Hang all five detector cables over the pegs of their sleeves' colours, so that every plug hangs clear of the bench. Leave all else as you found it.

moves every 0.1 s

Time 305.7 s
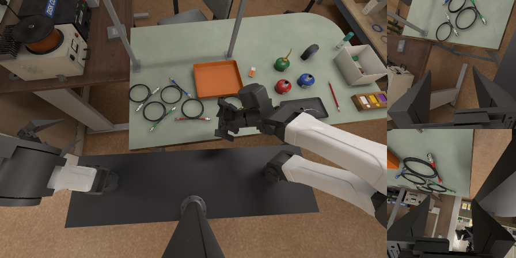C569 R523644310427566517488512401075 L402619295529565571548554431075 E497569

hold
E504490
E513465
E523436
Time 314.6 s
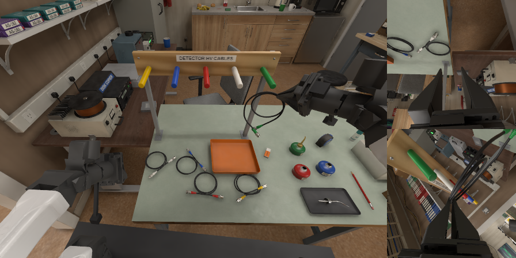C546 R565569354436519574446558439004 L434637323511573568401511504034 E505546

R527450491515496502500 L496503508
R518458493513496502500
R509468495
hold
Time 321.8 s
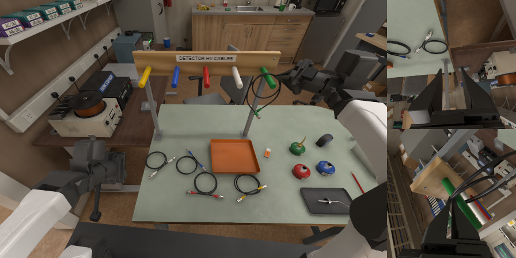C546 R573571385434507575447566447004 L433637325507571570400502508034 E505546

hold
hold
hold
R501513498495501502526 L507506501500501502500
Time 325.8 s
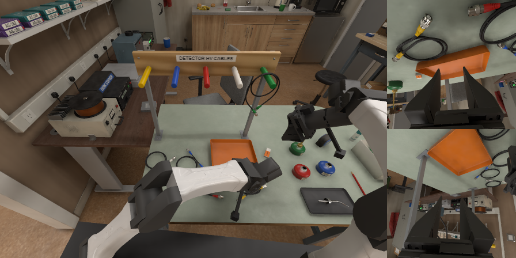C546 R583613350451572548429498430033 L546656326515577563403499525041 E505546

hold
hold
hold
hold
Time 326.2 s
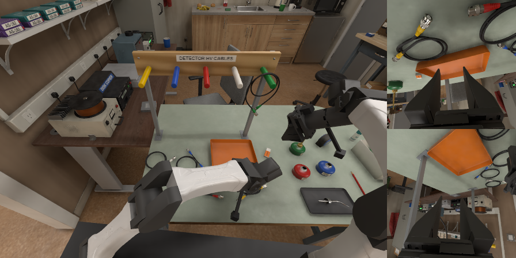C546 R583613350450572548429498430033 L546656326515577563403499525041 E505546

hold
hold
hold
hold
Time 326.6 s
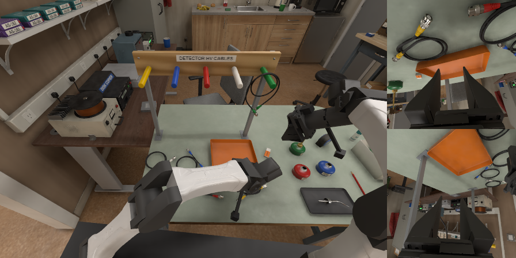C546 R583613350450572548429498430033 L546656326515577563403499525041 E505546

hold
hold
hold
hold
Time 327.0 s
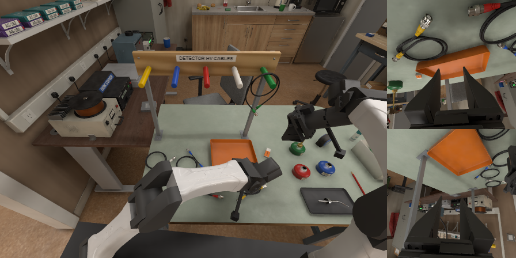C546 R583613350450572548429498430033 L546656326515577563403499525041 E505546

hold
hold
hold
hold
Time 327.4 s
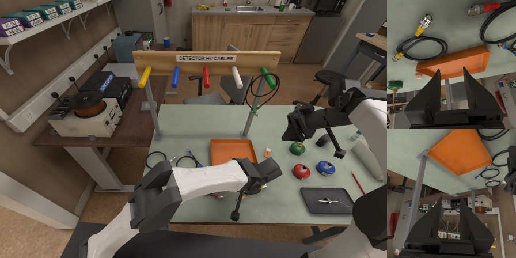C546 R583613350450572548429498430033 L546656326515577563403499525041 E505546

hold
hold
hold
L510510505501500498500
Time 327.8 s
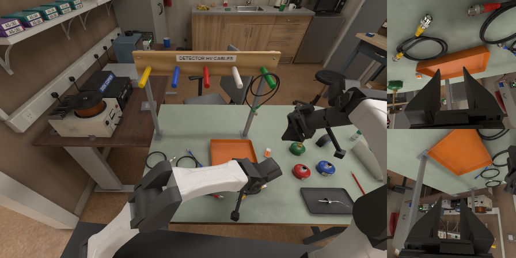C546 R583613350450572548429498430033 L546656326515577563403499525041 E505546

L518516511501500494500
L523527519500501492500
L525538526499500490500
L522545527
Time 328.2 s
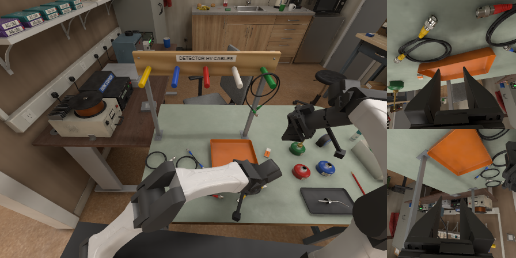C546 R583613350450572548429498430033 L548660328517576563403501525041 E505546

L515548527498500494500
L508546522498499496500
L504541514499500499500
L502535506499501500500
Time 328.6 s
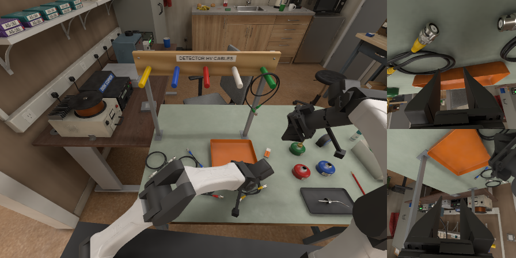C546 R583613350450572548429498430033 L550671335519576562403505523041 E505546

L501531501499501501500
L498529498498501502500
L495528497498501503500
L493526497
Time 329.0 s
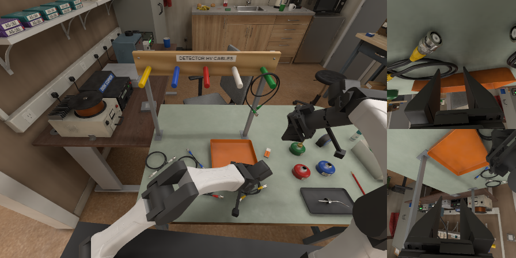C546 R583613350450572548429498430033 L551674335519576562403506523041 E505546

L493526497497501504500
hold
hold
hold
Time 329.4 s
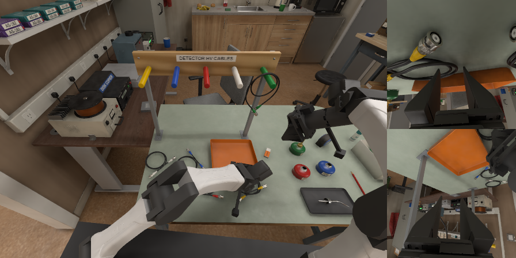C546 R583613350450572548429498430033 L551674335519576562403506523041 E505546

hold
L493526497497501504460
hold
hold
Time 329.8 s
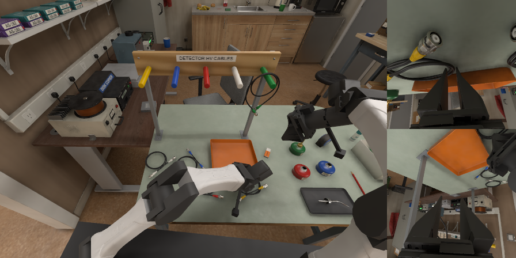C546 R583613350450572548429498430033 L551674335520576563403506523007 E505546

hold
L493525496
L495519497498501504500
L498511498499502504500
L500500498500503504500
L502488498501505505500
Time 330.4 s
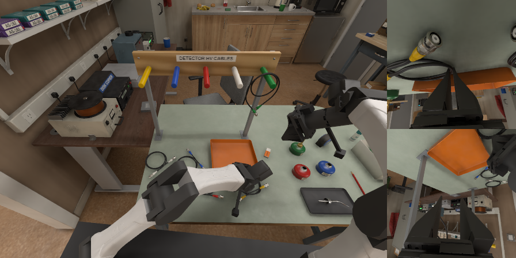C546 R583613350450572548429498430033 L551674335520576562403506524005 E505546

L501471499503507505500
L499455501506509505500
L496440502509511505500
L491424502511513505500
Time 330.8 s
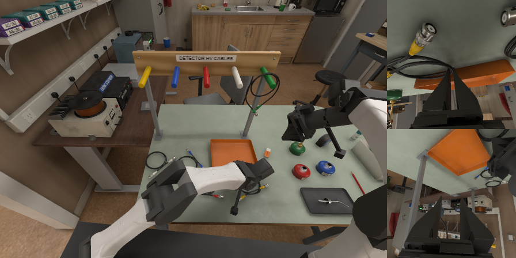C546 R583613350450572548429498430033 L551669335520575563404501529006 E505546

L484408504514515504500
L474402505516516504500
L461406506517516506500
L453414507518517507500
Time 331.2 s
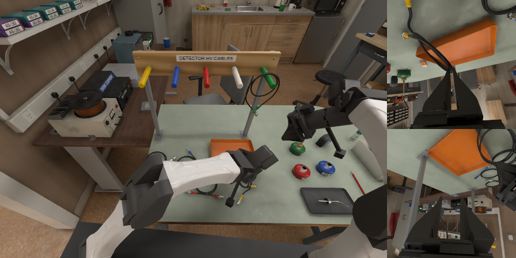C546 R583613350450572548429498430033 L546645336528568568409498540005 E505546

L447422510518517507500
L443425514518518507500
L440425518518518506500
L440425518518518505500
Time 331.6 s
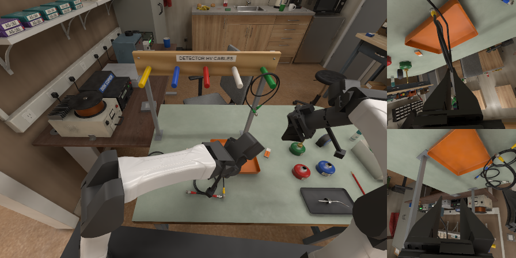C546 R583613350450572548429498430033 L531628337533562572415487551005 E505546

L439426517518519504500
L438429514518520504500
L435432513518521504500
L433435513518521505500
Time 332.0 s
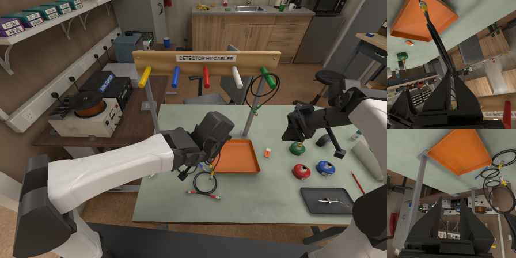C546 R583613350450572548429498430033 L514610341541552575422478559005 E505546

L432437514517522505500
L434440514517522506500
L437442513517523506500
L439446510517524507500
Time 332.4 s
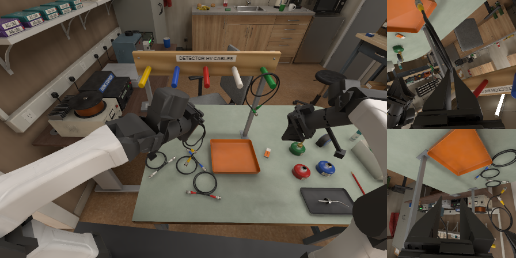C546 R583613350450572548429498430033 L496592347550542576430468564005 E505546

L438450508516524508500
L438451506515524509500
L437449505515525509500
L439442503516525507500
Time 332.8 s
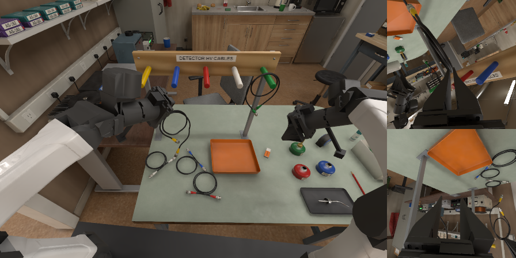C546 R583613350450572548429498430033 L477583352557538573441458569005 E505546

L443436501517525505500
L448436497517525504500
L457444495516524504500
L467455494513522504500
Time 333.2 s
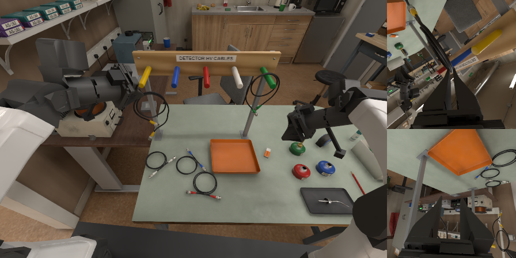C546 R583613350450572548429498430033 L459566355565529570451446568005 E505546

L476469497510520504500
L483481498506517503500
L491488498504514503500
hold
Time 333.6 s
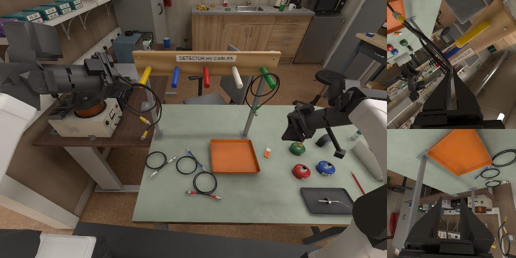C546 R583613350450572548429498430033 L453561356572528563460442571005 E505546

hold
hold
hold
L500494499
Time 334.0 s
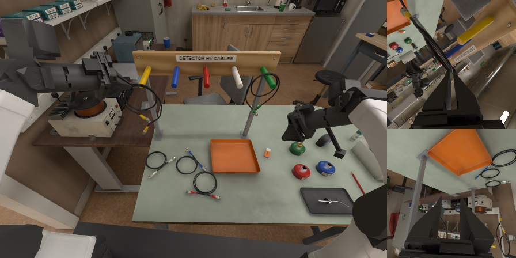C546 R583613350450572548429498430033 L453560354575528560464441572005 E505546

hold
hold
hold
hold
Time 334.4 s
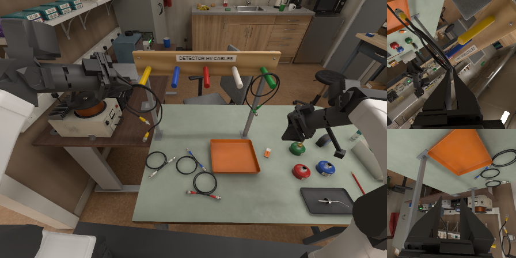C546 R583613350451572548429498430033 L453560354575529560464441573005 E505546

hold
hold
hold
hold
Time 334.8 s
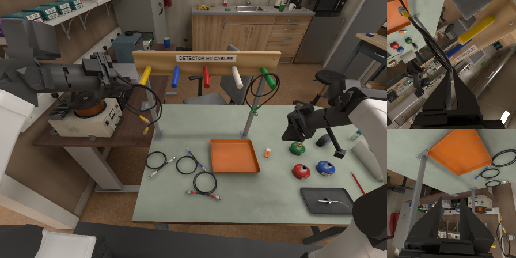C546 R583613350451572548429498430033 L453560354575529560464441573005 E505546

hold
hold
hold
hold
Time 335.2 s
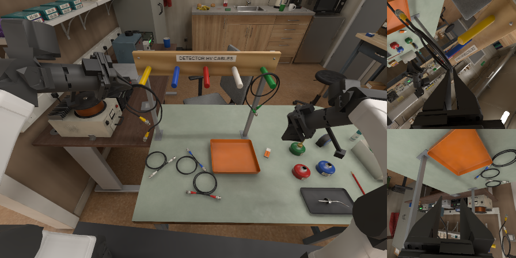C546 R583613350451572548429498430033 L453560354575529560464441573005 E505546

hold
hold
hold
hold
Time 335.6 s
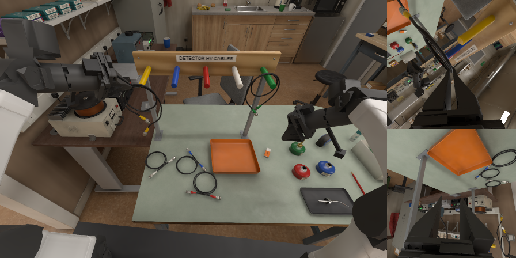C546 R583613350451572548429498430033 L453560354575529560464441573005 E505546

hold
hold
hold
hold
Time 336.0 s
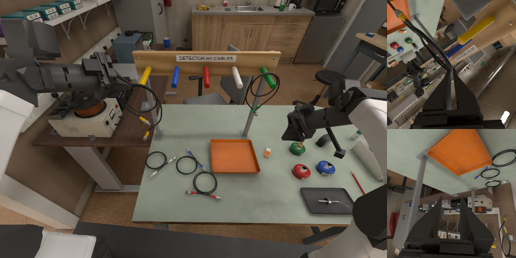C546 R583613350451572548429498430033 L453560354575528560464441573005 E505546

hold
hold
hold
hold
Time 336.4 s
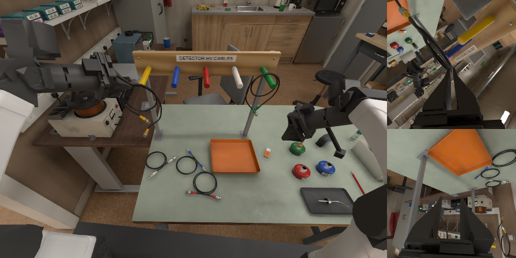C546 R583613350451572548429498430033 L453560354575528560464441573005 E505546

hold
hold
hold
hold
